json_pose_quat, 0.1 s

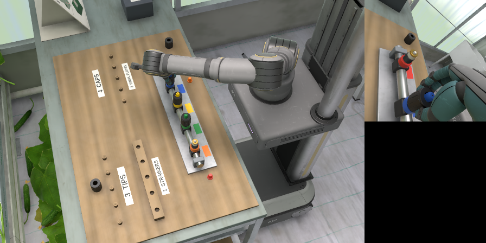R 393 -100 90, -1 -1 -100, -71 -71 1, 20, tips 4 23 103, 21 54 105, 5 55 105. Base. Camera 625 767 1135, -17 -54 -82, -95 30 0
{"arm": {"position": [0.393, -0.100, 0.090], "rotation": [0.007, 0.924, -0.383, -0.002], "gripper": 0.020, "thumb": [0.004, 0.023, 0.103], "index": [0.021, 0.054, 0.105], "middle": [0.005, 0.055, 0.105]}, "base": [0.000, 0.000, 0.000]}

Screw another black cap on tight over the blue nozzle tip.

{"arm": {"position": [0.393, -0.099, 0.090], "rotation": [0.005, 0.904, -0.427, -0.002], "gripper": 0.005, "thumb": [0.020, 0.048, 0.094], "index": [0.018, 0.043, 0.101], "middle": [0.004, 0.044, 0.100]}}
